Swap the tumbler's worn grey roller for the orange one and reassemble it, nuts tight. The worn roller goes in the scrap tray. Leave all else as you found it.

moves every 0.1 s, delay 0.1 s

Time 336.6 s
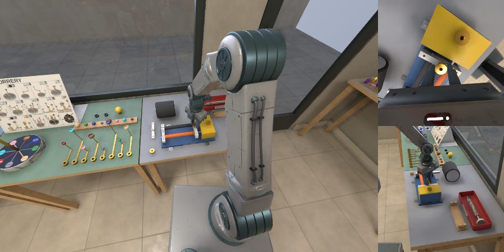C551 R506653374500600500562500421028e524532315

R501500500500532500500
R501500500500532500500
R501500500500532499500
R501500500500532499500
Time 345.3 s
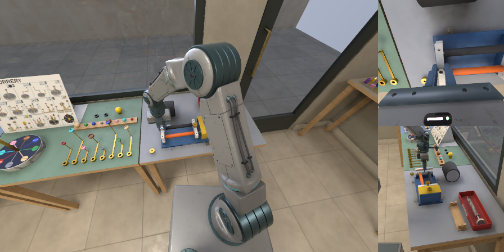C551 R461654368500600500598500517016e509539321

R500505500
R500505500
R501505500
R501505500
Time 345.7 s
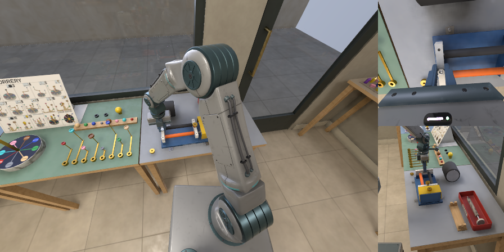C551 R461657368500600500599500517016e509540321

R500506500
R500505500
hold
hold
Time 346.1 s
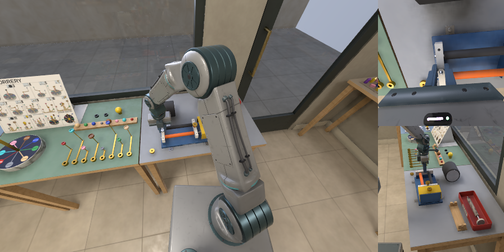C551 R461658368500600500599500517016e508541322

R500500500
hold
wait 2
R500500500500500500527
hold
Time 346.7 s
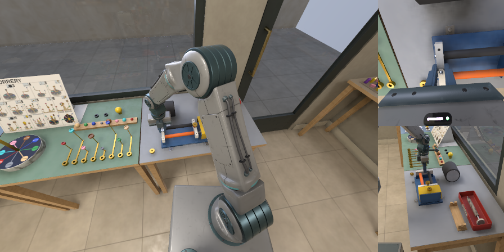C551 R461658368500600500599500517016e508541322

hold
hold
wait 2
R500495500
R500489500
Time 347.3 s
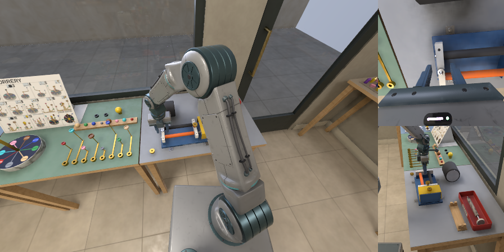C551 R461658368500600500599500517043e509540322

R501480500
R500473498500498500500
R493476489500488500500
R487486478500475500500
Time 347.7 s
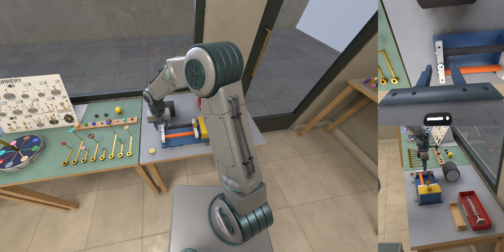C551 R461649367500600501598500521043e511536317

R484499471500463500500
R483507469500454500500
R484514470499451500500
R484519472499451500500
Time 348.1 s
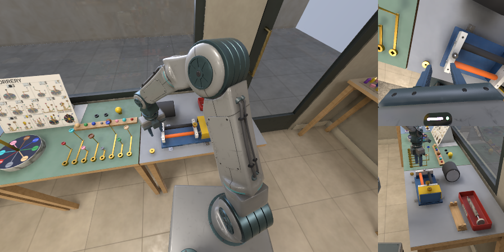C551 R454649354500600501569500572043e511536316

R486523476500451500500
R489526479500452500500
R493526485500459500500
R496524493500469500500
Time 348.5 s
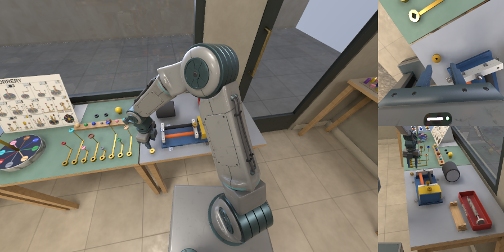C551 R448659344500600500504500600043e508541322

R498517497500482500500
R500511499
R501505500
hold
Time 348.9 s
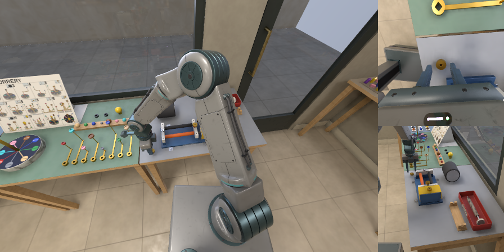C551 R448666343500600500481500598043e506544325

R500500500
hold
R500501500
R500507501
R500513501
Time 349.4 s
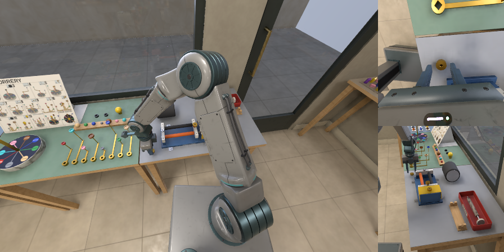C551 R447667343500600500482500598043e506545326

R500513500
R500510499
hold
hold
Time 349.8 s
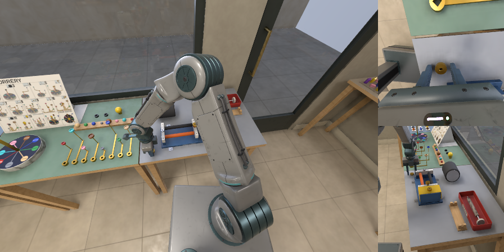C551 R447672343500600500482500598043e504547327

hold
hold
R500500500500500500460
R500500500500500500460
R500500500500500500469
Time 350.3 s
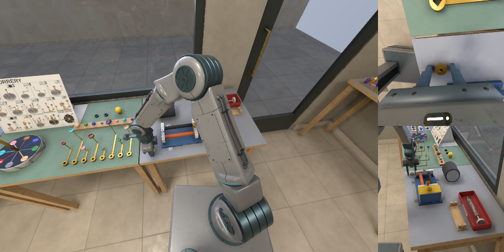C551 R447672343500600500482500598026e504547327

hold
R500499500500499500500
R500494500500490500500
R500487501500480500500
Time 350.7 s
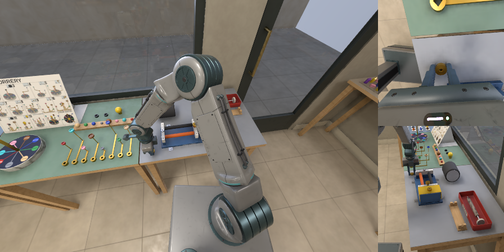C551 R447671343500600500476500597026e505547327

R502478502500470500500
R503471504500463501500e526494505
R505466508499461501500
R509464515499460500500
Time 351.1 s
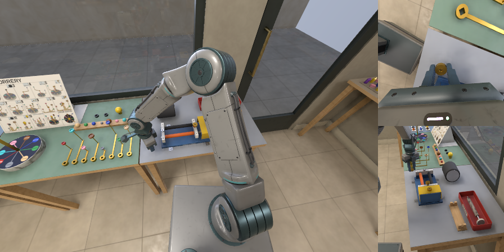C551 R449659345499600500431499573026e515544329

R513467522500460500500
R516473527500460500500
R520482532500460500500
R520490535500461500500
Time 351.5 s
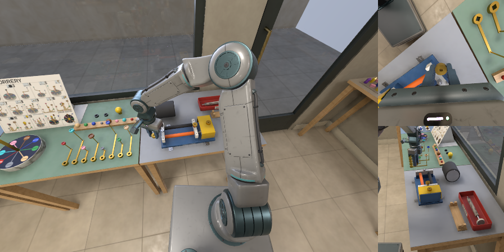C551 R455647357500600500402500520026e528545332

R518500530500466500500
R514507522500474500500
R507510512500486500500
R502509504
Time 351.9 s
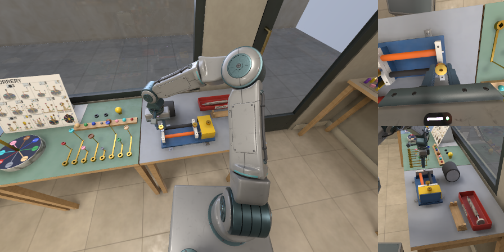C551 R461649367500600500402500482026e535551338

R500505500501499500500
hold
hold
hold
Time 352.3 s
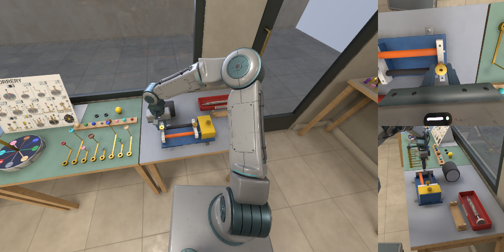C551 R462650367500600500402500481026e535551339

R500501500
R500502500499500500500
R499503500
R500504500
R500504500
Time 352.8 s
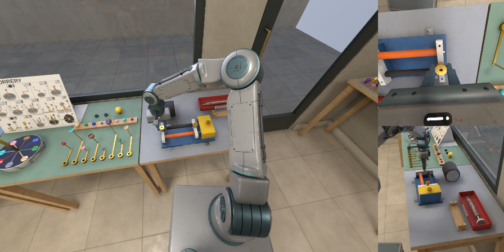C551 R461652367500600499402500481026e534552339

R500503500500504500500
R500501500500525500500
R500502500500547500500e490490491
R500501500500557500500
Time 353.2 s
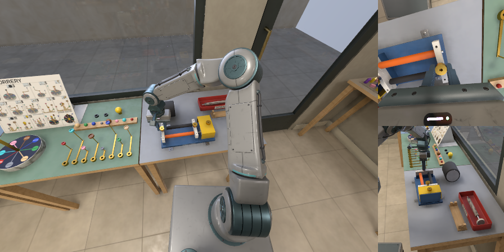C551 R461652367500600500402500517026e532550338

R500501500500560499500
R500501500500560499500
R501501500500559499500
R501501500500559499500
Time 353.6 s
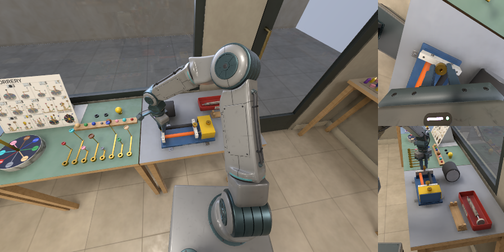C551 R461652367499600500452500588026e525544331

R501501500500559499500
R501501500499559499500
R501501499499560499500
R501501499499560499500e486496490
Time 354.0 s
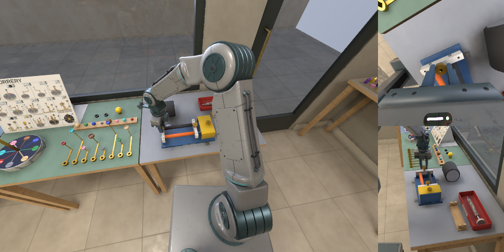C551 R461652367499600500539500592026e518540325

R501501499499559499500
R501501499499559499500
R501501499499559499500
R501501499499559499500
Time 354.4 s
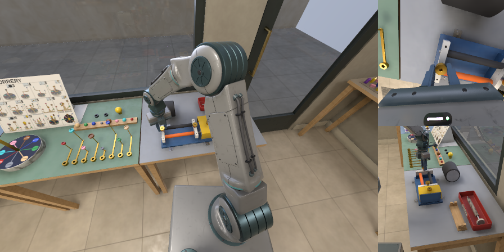C551 R461652367499600500596500527026e511538320

R500501499499559499500
R500501499499559500500
R500501499500559500500
R500501499500559499500
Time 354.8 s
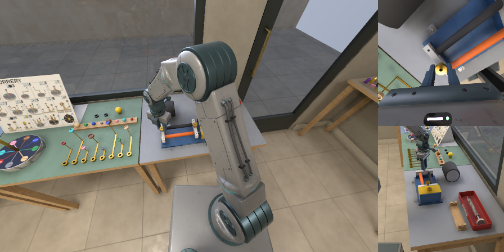C551 R461652367500600500581500442026e505537315

R500501499499559499500
R500501500499559500500
R500500500500559499500
R500500500500559499500e487501492
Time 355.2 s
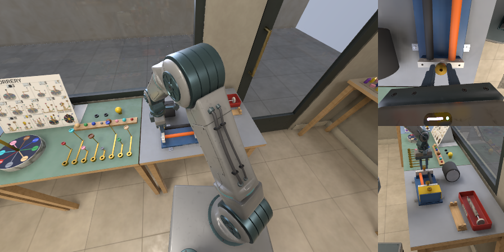C551 R461652367500600500506500400026e498537310

R500500500500555500500
R500500500500535500500
hold
hold
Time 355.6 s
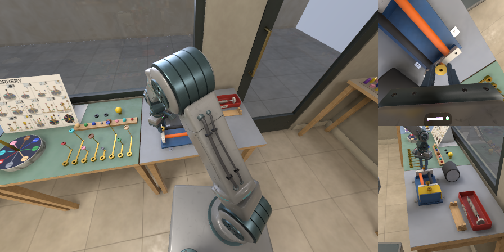C551 R461653367500600500454500411026e495538308

hold
R500500500500475500511
R500500500500450500500
R500500500500441500500
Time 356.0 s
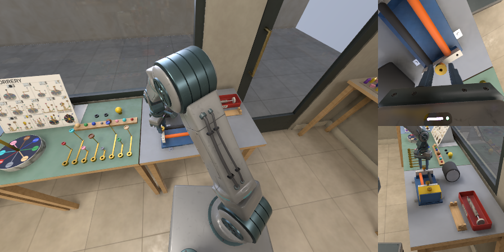C551 R461653367500600500489500401037e498538310

R500500500500441500500
R500500500499441500500
R500500501499441500500
R500500501500441501500
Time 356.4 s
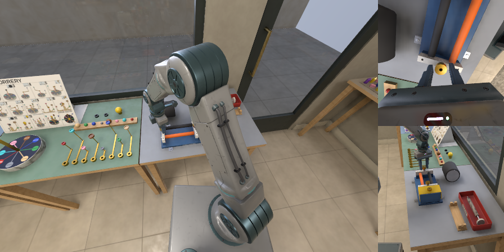C551 R461653367500600500571500429037e504538315

R500500500500441501500
R501500499500441500500
R500500500500441500500
R500500500500441501500
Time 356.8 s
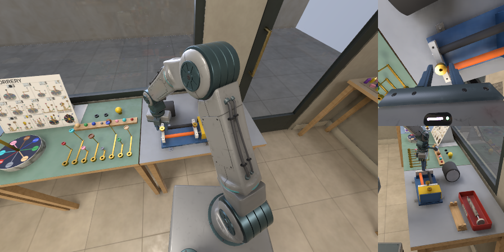C551 R461653367500600500599500511037e510538319

R500500500500441501500
R501500500500441500500e517506514
R500500500500441500500
R500500500500441500500
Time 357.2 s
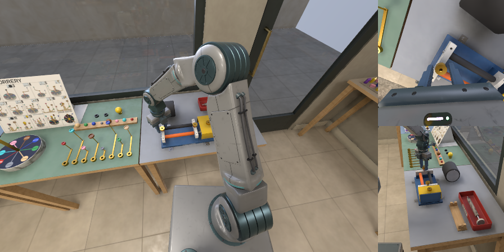C551 R461652367500600500554500584037e517540325

R500500499500441500500
R500500500500441500500
R500501500500441501500
R500500500500441501500
